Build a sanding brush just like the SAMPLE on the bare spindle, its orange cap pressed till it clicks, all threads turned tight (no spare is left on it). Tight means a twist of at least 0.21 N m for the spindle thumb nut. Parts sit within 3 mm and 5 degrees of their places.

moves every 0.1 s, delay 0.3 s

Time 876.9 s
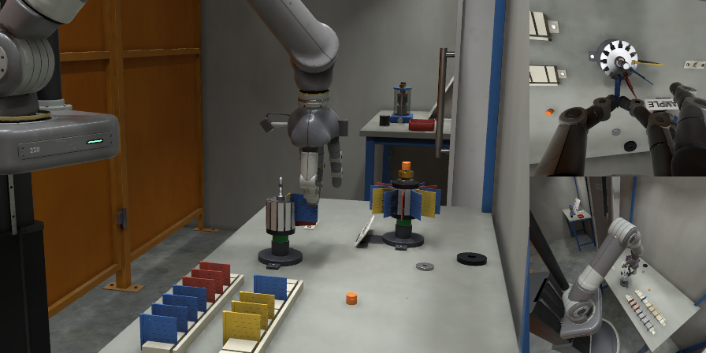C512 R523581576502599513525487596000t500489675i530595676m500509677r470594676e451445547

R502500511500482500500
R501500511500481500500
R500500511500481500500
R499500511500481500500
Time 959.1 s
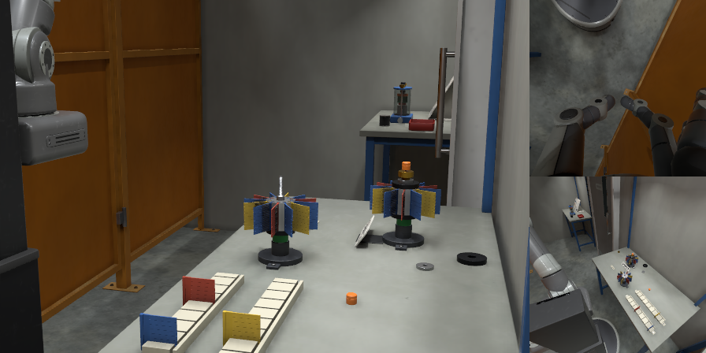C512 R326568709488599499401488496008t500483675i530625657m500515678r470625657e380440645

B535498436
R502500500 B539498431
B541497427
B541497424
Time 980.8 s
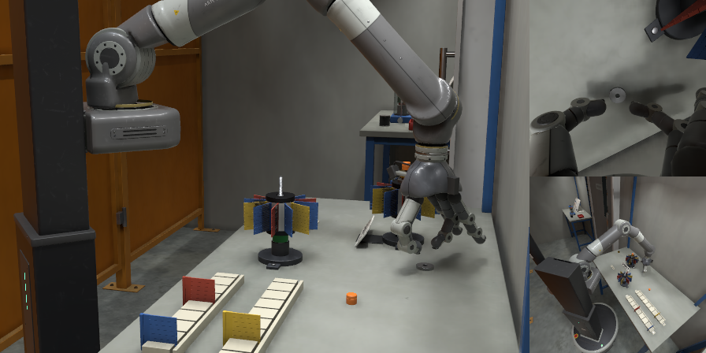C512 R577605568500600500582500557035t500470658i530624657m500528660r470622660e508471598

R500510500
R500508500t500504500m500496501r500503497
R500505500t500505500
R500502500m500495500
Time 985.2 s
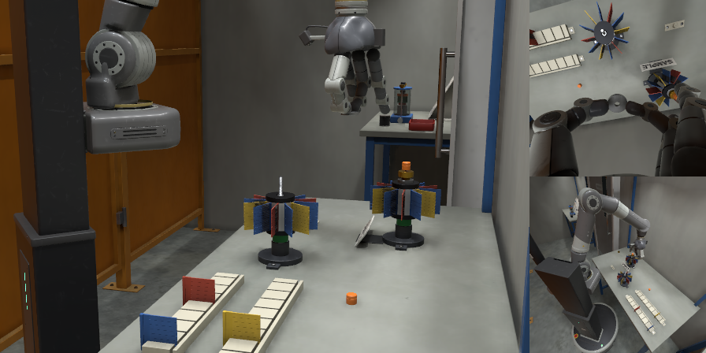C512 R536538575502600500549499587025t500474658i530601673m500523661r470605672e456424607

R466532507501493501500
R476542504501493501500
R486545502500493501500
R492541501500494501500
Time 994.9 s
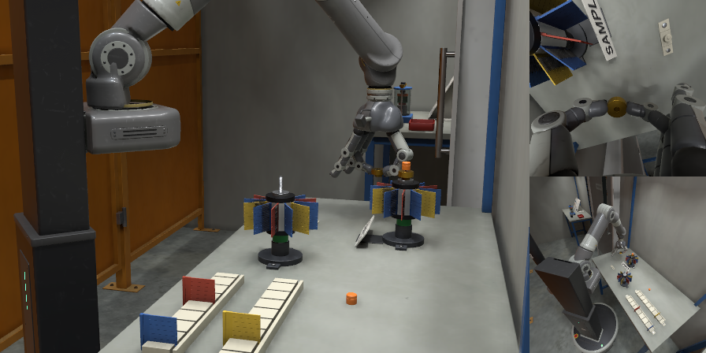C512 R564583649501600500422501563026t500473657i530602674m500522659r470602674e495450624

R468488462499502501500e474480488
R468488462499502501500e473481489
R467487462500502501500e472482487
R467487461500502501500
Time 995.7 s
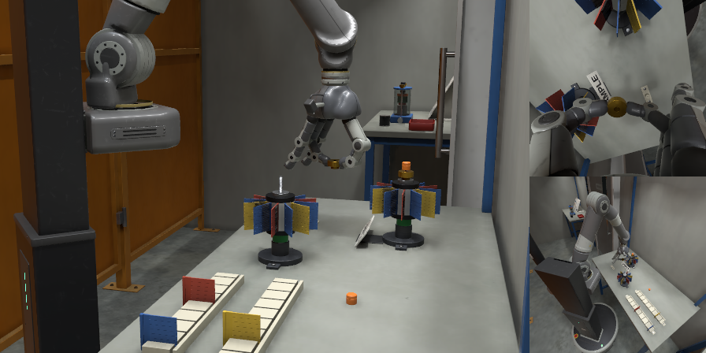C512 R534572614501600500426501567026t500473657i530602674m500522659r470602674e470430609

R468487462499502501500
R470489465499502501500
R473492469500502501500
R481499477
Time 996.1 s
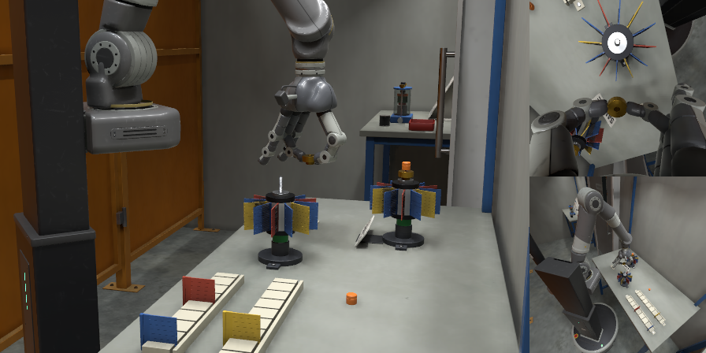C512 R520567597501600501428500569026t500473657i530602674m500522659r470602674e456424605

R489505486
R496505494
R499501499
hold
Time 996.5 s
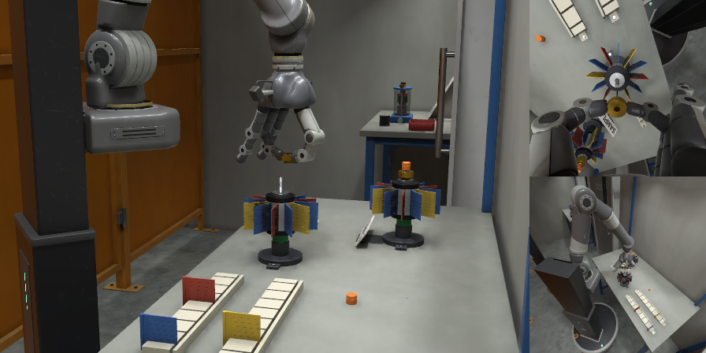C512 R510565584501600501429500571026t500473657i530602674m500522659r470602674e447421605

hold
R495505495
R490509490
R492510493500501500500
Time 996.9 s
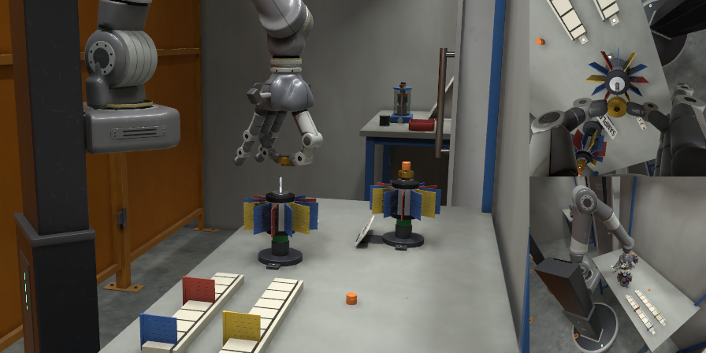C512 R509565584500600500429500570026t500473657i530602674m500522659r470602674e447422604

R498509498
R501508500
R500506500
R500503500
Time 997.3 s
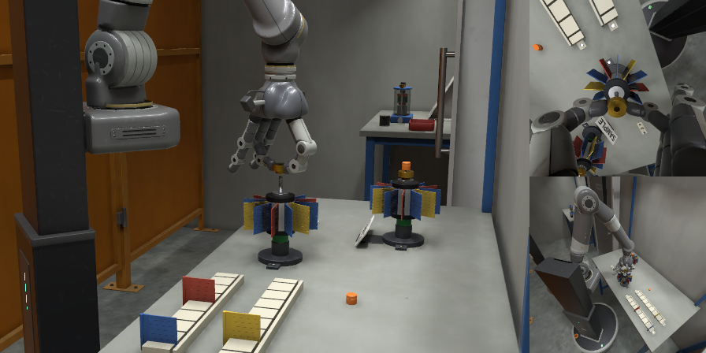C512 R506569581500600500430500571026t500473657i530602674m500522659r470602674e448422602

hold
hold
hold
R499503500
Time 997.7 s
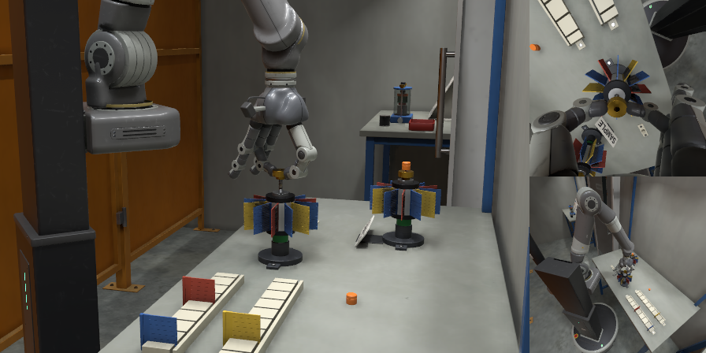C512 R506572581500600500430500571026t500473657i530602674m500522659r470602674e451423601

R499507500
R500509500
R500508500
R500507500
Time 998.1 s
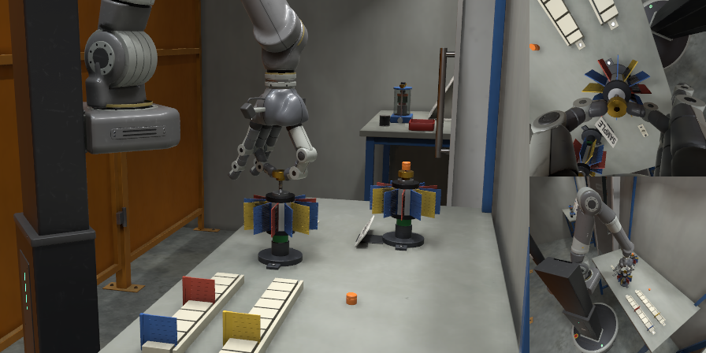C512 R506573581500600500430500571026t500473657i530602674m500522659r470602674e451423601

R500507500
hold
R500501500
hold
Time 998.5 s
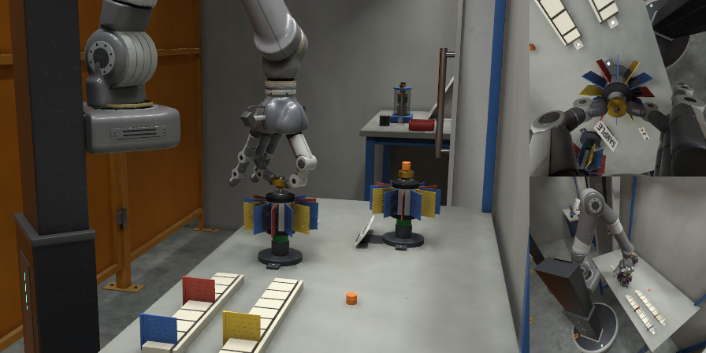C512 R506576581500600500430500571026t500473657i530602674m500522659r470602674e455424599

hold
R500500500500523500500
R500499500500546500500
R500499500500553500500
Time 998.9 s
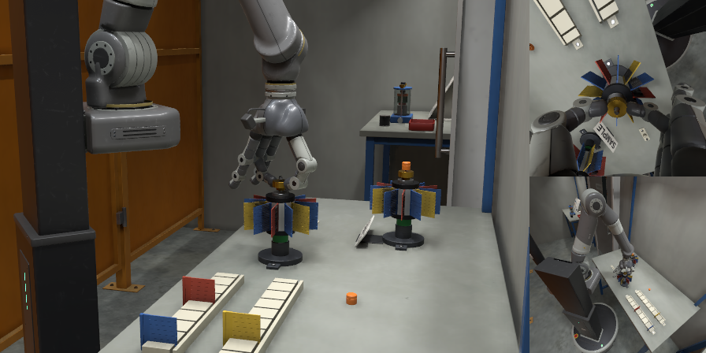C512 R506577581500600500430500571026t500473657i530602674m500522659r470602674e456425599

R500500500500554500500
R500500499500554500500
R500500499500554500500
R500500499500553500500
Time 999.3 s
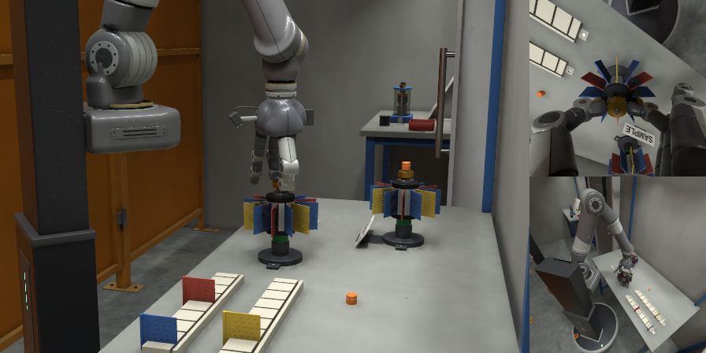C512 R506577581500600500488500599026t500473657i530602674m500522659r470602674e456425602

R500500499500553500500
R500500499500554500500
R500500499500554500500
R500500499500554500500
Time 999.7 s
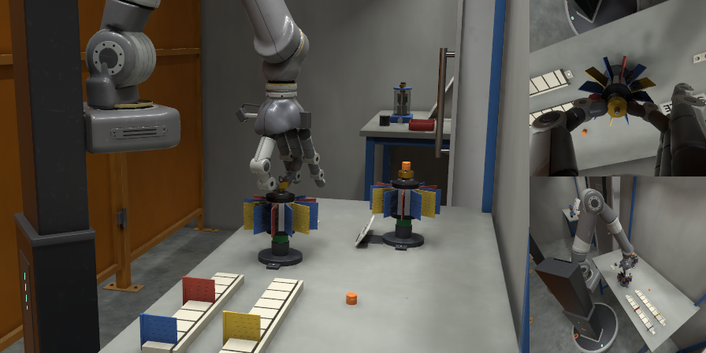C512 R507577581500600500566500575026t500473657i530602674m500522659r470602674e458425606

R499500499500555500500
R499500499500556500500
R499500499500556500500
R499500500500556500500
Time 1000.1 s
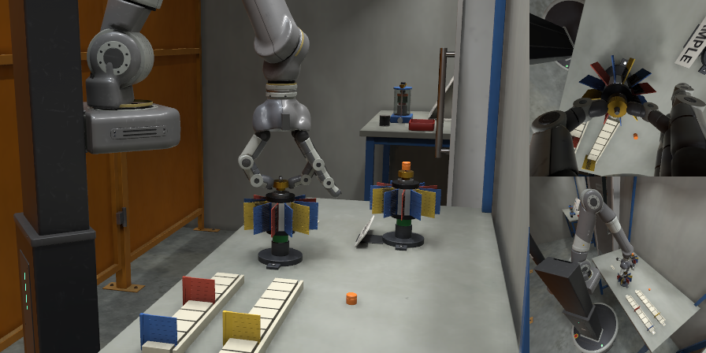C512 R507577581500600500600500501026t500473657i530602674m500522659r470602674e460425610

R499500500500556500500e508504517
R499500500501556500500
R499500500500556500500
R499500500500556500500
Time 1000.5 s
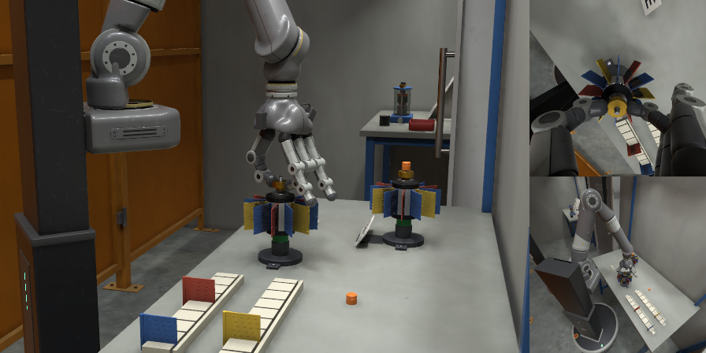C512 R507577581500600500564500423026t500473657i530602674m500522659r470602674e463426616

R499500501500556500500
R499500501500556500500
R499500501500556500500
R499500501500555500500
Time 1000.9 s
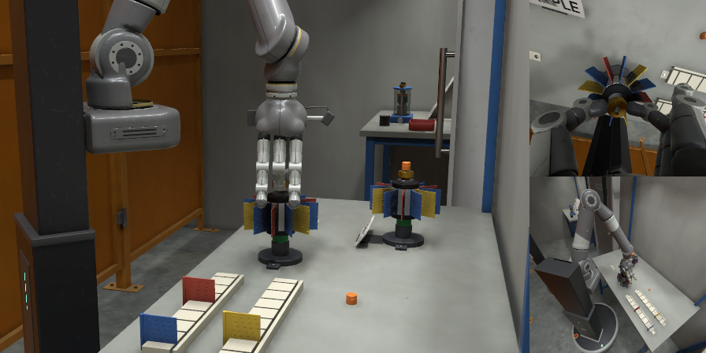C512 R506577581500600500482500402026t500473657i530602674m500522659r470602674e467429624

R499500501499555500500
R499500501499556500500
R500500501500556500500
R500500501500556500500
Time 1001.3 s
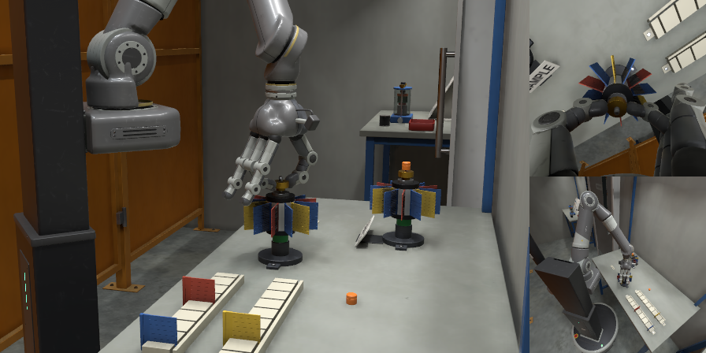C512 R506577581500600500413500450026t500473657i530602674m500522659r470602674e471433634

R500500501500556500500
R500500501500556500500
R500500500500556500500
R500500500500556500500
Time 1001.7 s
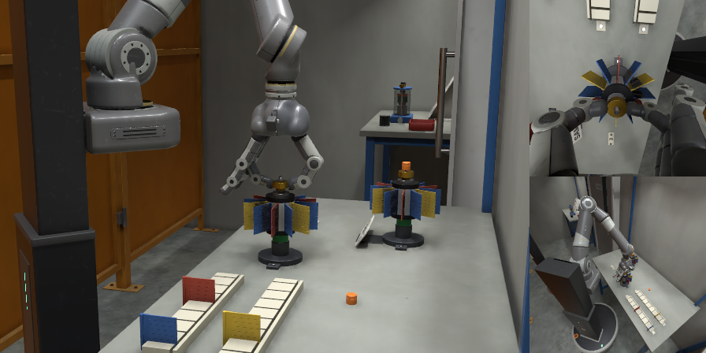C512 R506577581500600500406500535026t500473657i530602674m500522659r470602674e478442649

R500500500500555500500
R500500500500546500500t500505498i500503498m500491497r500503498
R500500500500528500500t500501500i500501500m500499500r500501500e509530517
R500500500500513500500t500499500m500501500
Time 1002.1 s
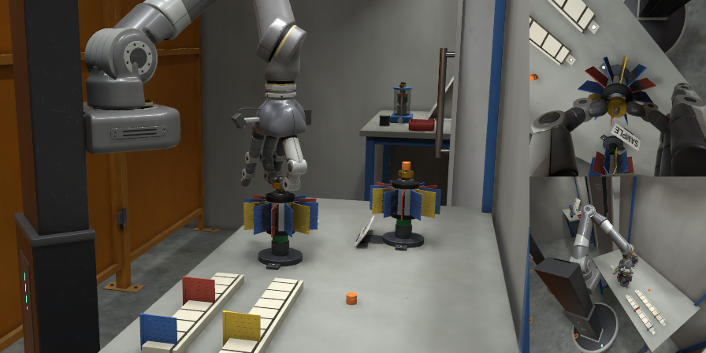C512 R506577581500600500467500594026t500473657i530602674m500522659r470602674e485457663

Rt500497500m500502500r500501499e503510505
R499501499500501500500t500496500m500503500
Rt500496500i500506496m500505500r500507496
R500500500t500498500i500513491m500505500r500515490
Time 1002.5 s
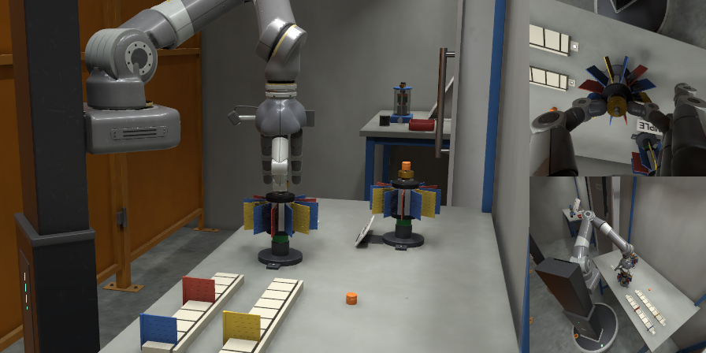C512 R507577581500600500505500600029t500472658i530602674m500524660r470602674e488469670

R500500500500498500500i500516489m500503500r500517488
R500500500500481500500i500514489r500513490
R499500500500459501500i500509493r500508493
R499499499500448500500r500505495
